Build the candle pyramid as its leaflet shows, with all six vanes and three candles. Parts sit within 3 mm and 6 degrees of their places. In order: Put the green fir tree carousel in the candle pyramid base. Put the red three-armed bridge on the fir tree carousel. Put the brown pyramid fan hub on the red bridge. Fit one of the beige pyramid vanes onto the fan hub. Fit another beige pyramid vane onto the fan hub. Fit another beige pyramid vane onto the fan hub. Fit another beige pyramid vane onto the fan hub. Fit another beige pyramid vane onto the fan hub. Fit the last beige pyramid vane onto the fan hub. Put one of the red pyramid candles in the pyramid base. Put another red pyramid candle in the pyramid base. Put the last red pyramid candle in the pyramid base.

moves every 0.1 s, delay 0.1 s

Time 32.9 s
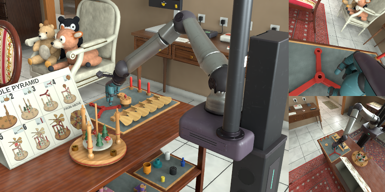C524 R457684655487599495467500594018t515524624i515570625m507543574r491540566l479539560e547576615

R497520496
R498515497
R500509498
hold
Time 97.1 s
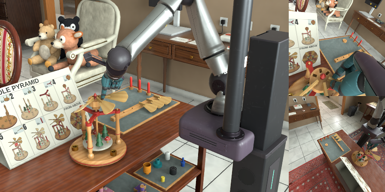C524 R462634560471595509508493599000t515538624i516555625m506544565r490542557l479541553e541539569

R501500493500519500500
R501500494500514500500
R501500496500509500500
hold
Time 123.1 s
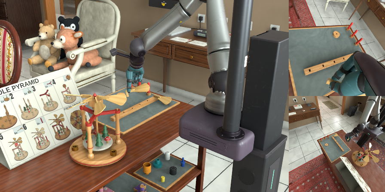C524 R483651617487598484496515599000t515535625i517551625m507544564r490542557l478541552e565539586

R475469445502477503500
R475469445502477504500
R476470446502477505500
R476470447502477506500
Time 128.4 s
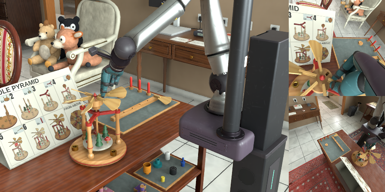C524 R461633563474596490480505598000t515536625i517552626m507544564r490542557l478541552e554534568

R503500492500524500500
R502500492500524500500
R502500492500523500500
R502500492500523500500
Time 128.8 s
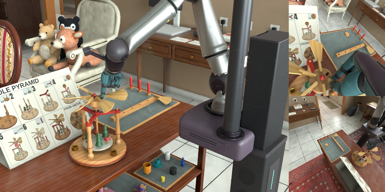C524 R461633561472596497509505599000t515536625i517552626m507544564r490542557l478541552e546536567

R502500493500519500500
R501500494500515500500
hold
R502500498500504500500
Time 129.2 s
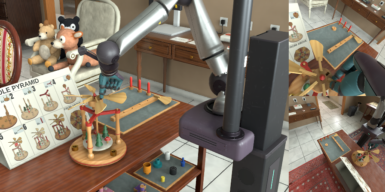C524 R461633559472596504532505595000t515536625i517552626m507544564r490542557l478541552e539539566

hold
hold
hold
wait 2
R501501500
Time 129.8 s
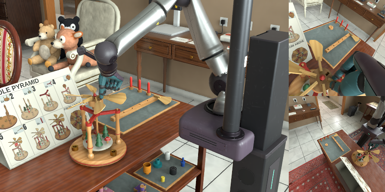C524 R461633559473596505535505594000t515536625i517552626m507544564r490542557l478541552e538540566

hold
hold
R501501499
hold
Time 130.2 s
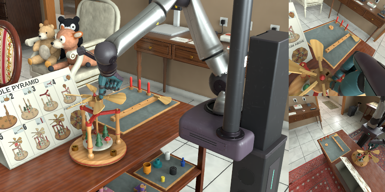C524 R461633559473596505535505594000t515536625i517552626m507544564r490542557l478541552e538540566

hold
hold
Rt501506498i501497499
Rt501500500i500501500
Rt500498500i499502501
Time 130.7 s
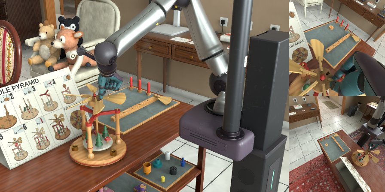C524 R461633559473596505535505594000t515536625i517552626m507544564r490542557l478541552e538540566

Rt500496500i499505501
Rt500491499i498514500m500500502r500500502l500500502
Rt500493499m500499506l501498503
Rt500499499i499507499m500500503r500497504l501498505
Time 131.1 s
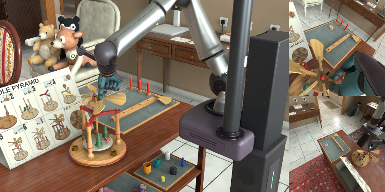C524 R461633559473596505535505594005t515531625i516557626m507544565r490542558l478541552e538540566

Ri500501500m500498504r500497504l500500503
R502496499t500503500i500499500m500499504r500498504l500500503
R502490500
R504486504r500500502l500500502
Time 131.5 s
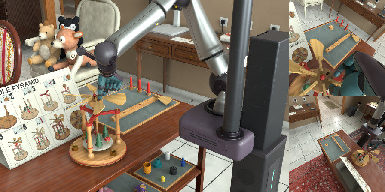C524 R461633559473596505535505594009t515529624i515564626m507542571r490539563l478540557e538540566

R508485511500501500500m500501501l500500502
R514492522500502500500m500501501r500501501
R521503534500503501500r500501501
R527513545501504501500m499501501
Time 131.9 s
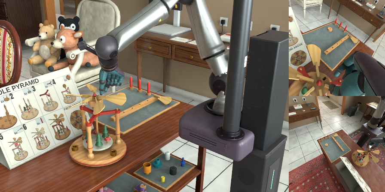C524 R463629562473596505536505593009t515530624i515564626m507543573r490539565l478540559e543537566

R531518553501505501500
R532521556501505500500
R533521557501505500500
R533522557501505500500
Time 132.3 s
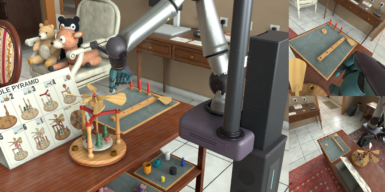C524 R472634579472596508541505591009t515530624i515564626m506544574r490540565l478539560e551535567

R534521557501505501500
R534521557501505501500
R534521557501505501500
R533522557502505501500
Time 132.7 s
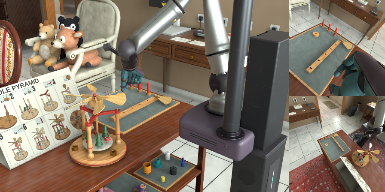C524 R482642599473596510546504589009t515530624i515564626m506544574r490540565l478540560e557534570

R533522557502505501500
R533522557502505500500
R533522557501506500500
R533522557501506501500
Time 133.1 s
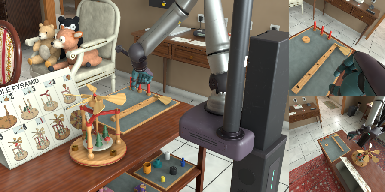C524 R493649619473595513551503586009t515530624i515564626m506544574r490540565l478540560e559535575

R533522557501505501500
R533521557502505501500
R533521557502505500500
R533522556502505500500
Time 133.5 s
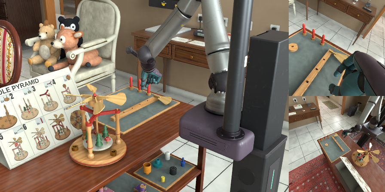C524 R503657639473595516556502583009t515530624i515564626m506544574r490540565l478540560e561539584

R533522557502505501500
R533522557502505501500e501532543
R533522557502505501500e502535543
R529525553502505500500
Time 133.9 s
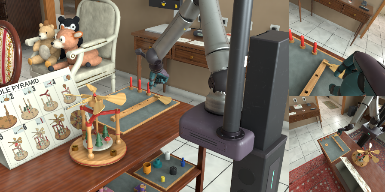C524 R514664659474595519561501579009t515530624i515564626m506544574r490540565l478540560e562545593

R521529546501504500500
R512530534501503500500
R504526521
R500518510
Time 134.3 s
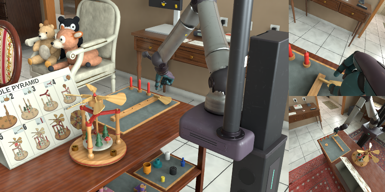C524 R521673676475595520565501576009t515530624i515564626m506544574r490540565l478540560e563554604

hold
hold
hold
hold
